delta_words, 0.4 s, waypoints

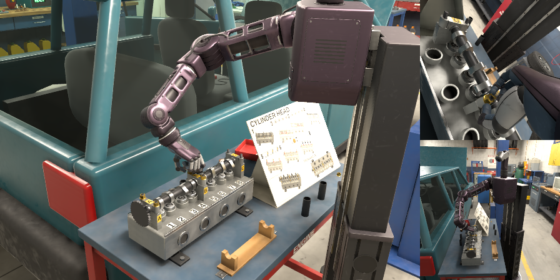R -50 590 1058, 0 100 0, 98 0 -20, 9, tips 15 25 90, 15 55 92, 5 37 62, -8 34 55, -18 33 50. Base. Camera 1559, 1 41 91, 100 -2 0

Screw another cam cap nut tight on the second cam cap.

R right 1 down 1 near 1 tipaway 0 close 7t500505500i500495500m500500499r500500500l500500500 B500500500
